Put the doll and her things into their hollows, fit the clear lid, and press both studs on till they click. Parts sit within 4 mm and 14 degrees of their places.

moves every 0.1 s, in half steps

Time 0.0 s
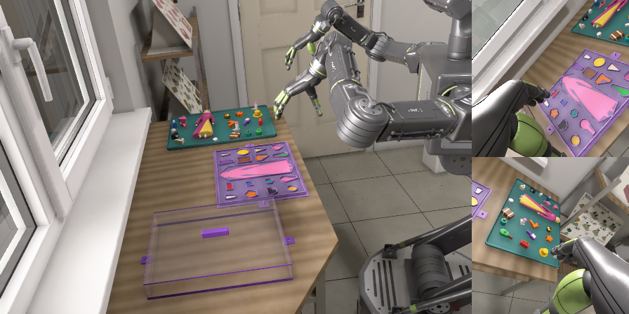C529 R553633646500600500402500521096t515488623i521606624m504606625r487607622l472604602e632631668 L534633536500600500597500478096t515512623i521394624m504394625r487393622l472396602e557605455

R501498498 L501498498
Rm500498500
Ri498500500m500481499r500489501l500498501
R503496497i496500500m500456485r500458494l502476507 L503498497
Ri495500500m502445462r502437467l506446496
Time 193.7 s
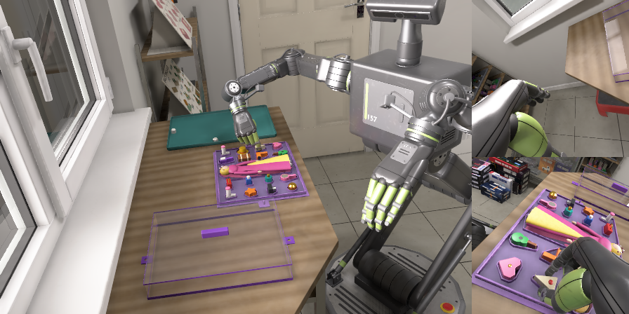C529 R502684589530595501506499400009t515530624i516563625m507546563r490542556l478542551e545630651 L560632416500600500583500556096t515512623i521394624m504394625r487393622l472396602e649613409

Rm500499503r500499502l500499502
Rm500499504r500499504l500499503
Rm500498507l501497504
Rm500500505r500500506l501499505
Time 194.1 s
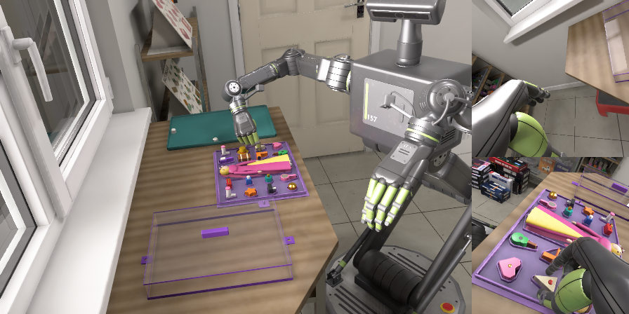C529 R502684589530595501506499400013t515527624i516566626m507544567r490540560l478540554e545630651 L560632416500600500583500556096t515512623i521394624m504394625r487393622l472396602e649613409

Rm499501504
Rm499501503r500500504l500500503
Ri499500500
R501496498m500500502r500500502l500500502
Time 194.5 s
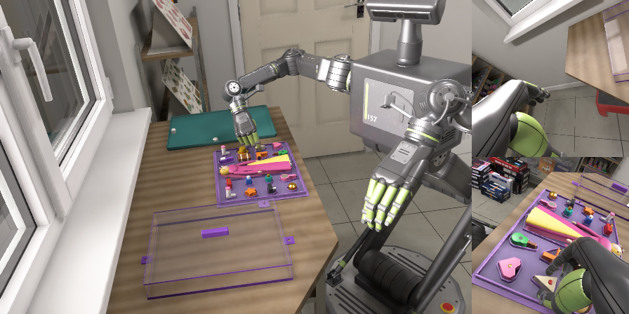C529 R502684589530595501506499400013t515527624i515566626m506544572r490540565l478539558e545630651 L560632416500600500583500556096t515512623i521394624m504394625r487393622l472396602e649613409

R502484501
R502468501m500500502
R493446496
R477434486m500499501
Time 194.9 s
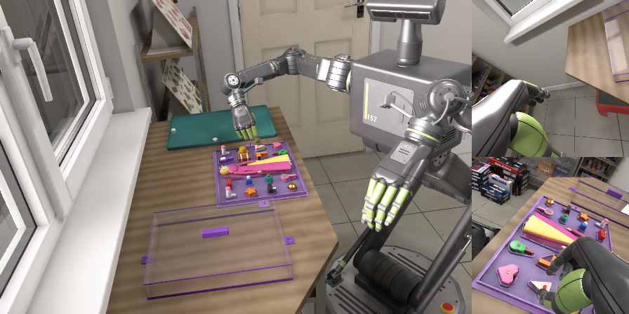C529 R501676589530595501506499400013t515527624i515566626m506544574r490540566l478539560e546630651 L560632416500600500583500556096t515512623i521394624m504394625r487393622l472396602e649613409

R441452468499502502500
R410476448498504506500t500498500i500503500
R399492443498504506500
R406500447498504506500t500498500
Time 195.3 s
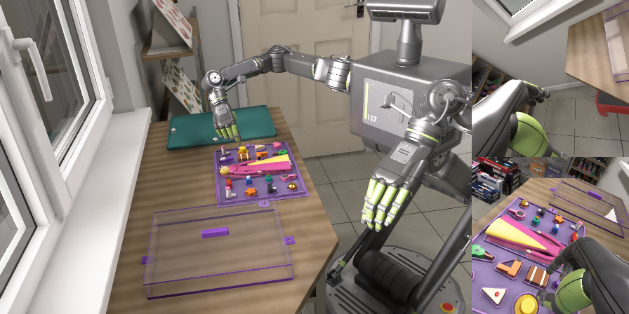C529 R482671578527596499503498400015t515526624i515568626m506543574r490540566l478539560e530624644 L560632416500600500583500556096t515512623i521394624m504394625r487393622l472396602e649613409

R422504457498502506500
R443508468498502506500
R467512480
R484514490
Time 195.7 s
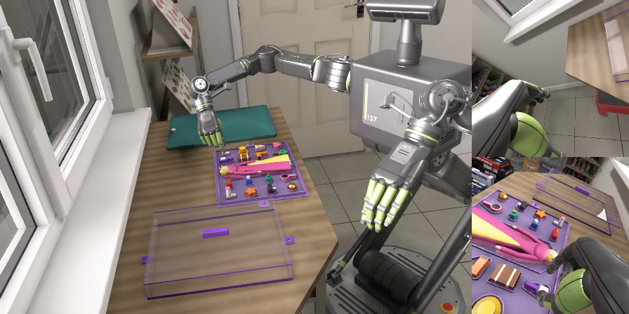C529 R471673572525597498502497400016t515525624i515569626m506543574r490540566l478539560e519619635 L560632415500600500583500556096t515512623i521394624m504394625r487393622l472396602e649613409

R496508499
R500500500499500502500
hold
hold
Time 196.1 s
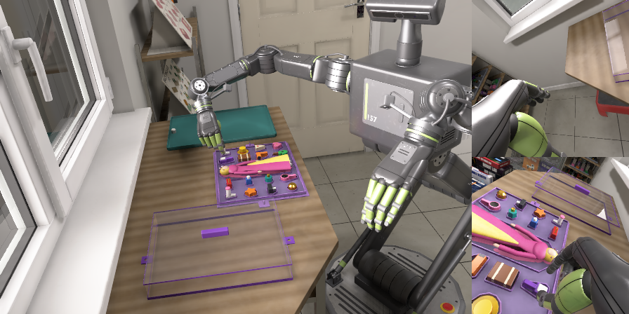C529 R470674572524597497502497400016t515525624i515569626m506543574r490540566l478539560e519619634 L560632416500600500583500556096t515512623i521394624m504394625r487393622l472396602e649613409

R502514501
R503532499502500501500
R503540499
R500536500t500501500i500498500
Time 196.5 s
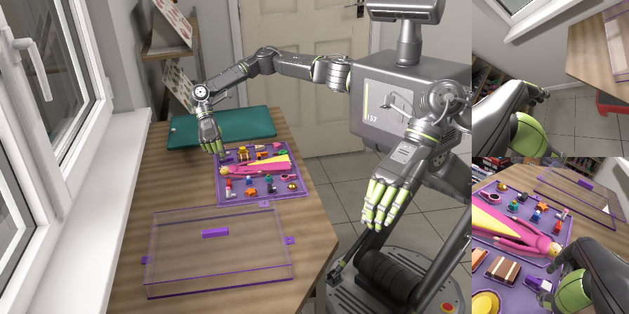C529 R470681572524597498502498400016t515525624i515569626m506543574r490540566l478539560e518620633 L560632416500600500583500556096t515512623i521394624m504394625r487393622l472396602e649613409

R502526501t500506499i500494499m500500499r500500499l501500499
R502514501t500501500i500498500m500500501r500499500l501500500
R502506501t500505499i500495499m500501500r500500499
Rt500500501i500501500m500500501r500500501
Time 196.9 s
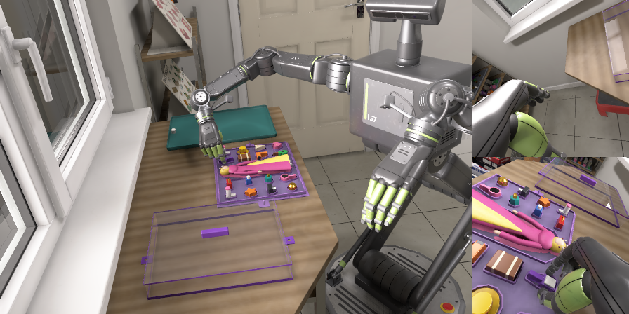C529 R470684572524597498502498400010t515529624i515564625m506544574r490540566l479539559e517621633 L560632416500600500583500556096t515512623i521394624m504394625r487393622l472396602e649613409

hold
Rt500503500i500497500
Rt500506500i500496500
Ri500496500
Rt500502500i499500500
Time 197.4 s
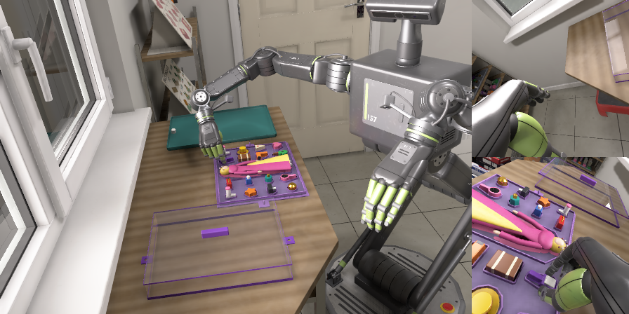C529 R470684572524597498502498400006t515532625i515563626m506543575r490540567l479539560e517621633 L560632416500600500583500556096t515512623i521394624m504394625r487393622l472396602e649613409

Rt500503499i500496499m500500499r500500499
Rt501508497i502491497m500500497r500500497l500500498
R503496499t501511496i502488496
R503486499m500500497r500500497l501500497
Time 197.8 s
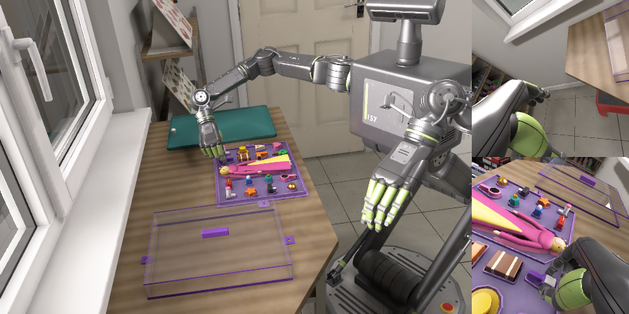C529 R470684572524597498502498400004t515533624i516562625m506543572r490540564l479539558e517621633 L560632416500600500583500556096t515512623i521394624m504394625r487393622l472396602e649613409

R502472501m500500497r500500497
R502450501501500503500t500508498i501491498m500500497r500500497l501500498
R503440499501498504500t500505499i501494499m500500497r500500497l500500498
R503462497500494513500t500504499i500495499m500500497r500500497l500500498
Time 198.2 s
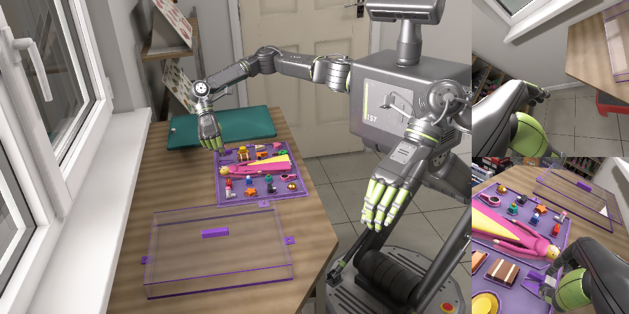C529 R470675572522597499503498400005t515533624i516562625m506544569r490540561l479540555e519620635 L560632416500600500583500556096t515512623i521394624m504394625r487393622l472396602e649613409

R503494497501490522500m500500497r500501498l500501498
R503522499501492515500l500501499
R502538501500496506500t501505499r499502500
R502532501
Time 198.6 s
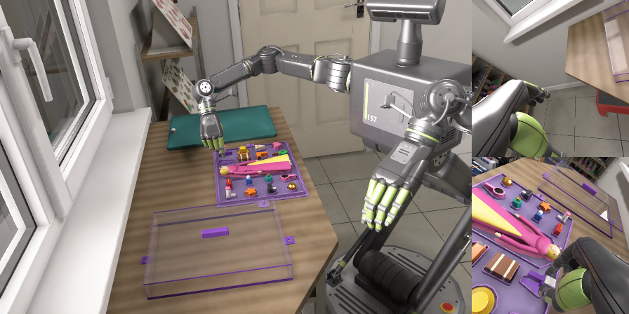C529 R470679572512599500508499400005t515532624i515562625m507544566r490541559l479541553e521621636 L560632416500600500583500556096t515512623i521394624m504394625r487393622l472396602e649613409

R501516498
R501504498
R502500501
hold
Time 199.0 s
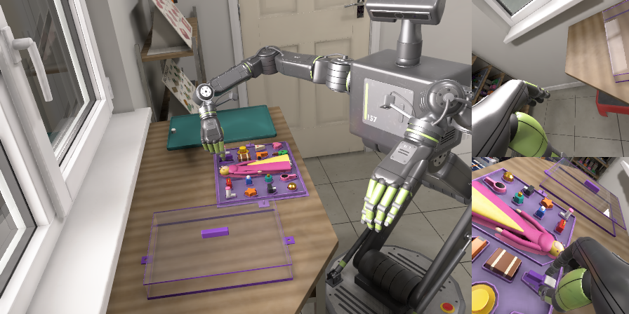C529 R470681572512599500508499400005t515532624i515562625m507544566r490542559l479541554e520621636 L560632416500600500583500556096t515512623i521394624m504394625r487393622l472396602e649613409

hold
R502500501
R504504501500502500500
R504508501
R502508501
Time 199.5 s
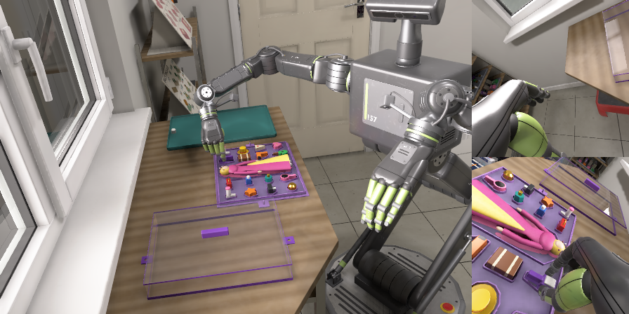C529 R470682572512599500507499400005t515532624i515562625m507544566r490542559l479541554e521621636 L560632416500600500583500556096t515512623i521394624m504394625r487393622l472396602e649613409

R502508501
R502506501t500504499i500497499m500500501
Rt500501500i500499500
Rt500499500i500501500m500500499
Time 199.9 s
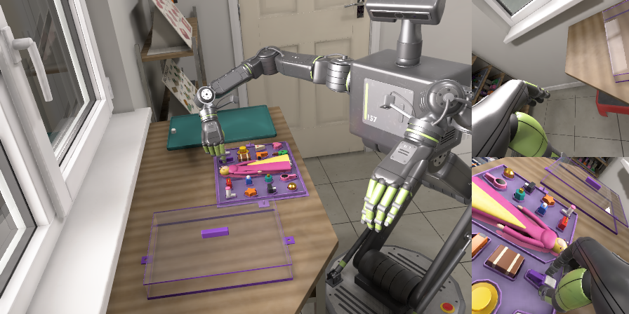C529 R470684572512599500507499400006t515532624i515562625m507544567r490542559l479541554e521621636 L560632416500600500583500556096t515512623i521394624m504394625r487393622l472396602e649613409

Rt500497500i500503500m500500499
Rt500495500i500505500
hold
Rm500499503r500500502l500500502
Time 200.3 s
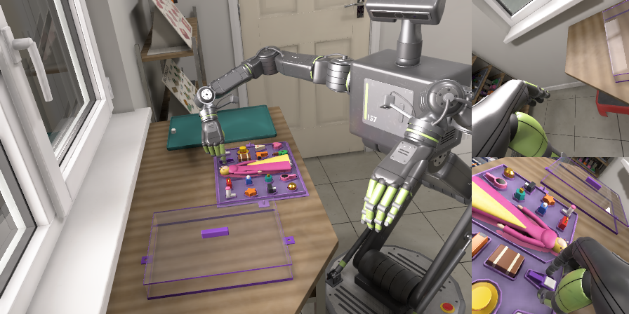C529 R470684572512599500507499400013t515528625i515566626m507544566r490542559l479541554e521621636 L560632416500600500583500556096t515512623i521394624m504394625r487393622l472396602e649613409

Rm500500505r500498503l500500503
Rr500498504
Rm500501504r500498503
Rr500500502l500500502
